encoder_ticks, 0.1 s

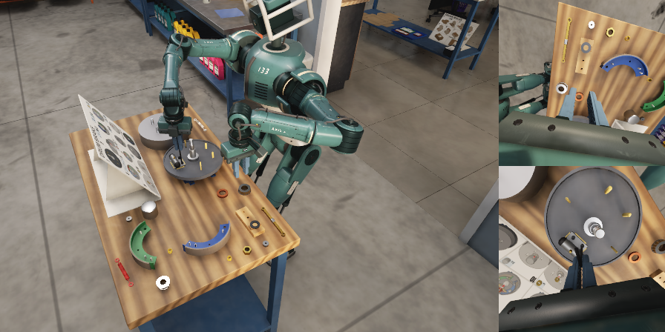R joints 107 -2 -108 69 -67 80 9, 484 64 143, 0 0 -100, -84 54 0, 4. L joints 124 75 -109 112 104 -99 127, 384 359 207, -1 -1 -100, 100 1 -1, 22. Torso joints 386. Base. Camera 767 1065 947, -38 -64 -67, -87 50 1
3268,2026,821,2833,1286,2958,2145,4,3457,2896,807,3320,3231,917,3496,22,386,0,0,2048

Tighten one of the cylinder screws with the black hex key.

3248,2032,851,2835,1253,2977,1819,0,3456,2897,807,3321,3230,919,3496,22,386,0,0,2048
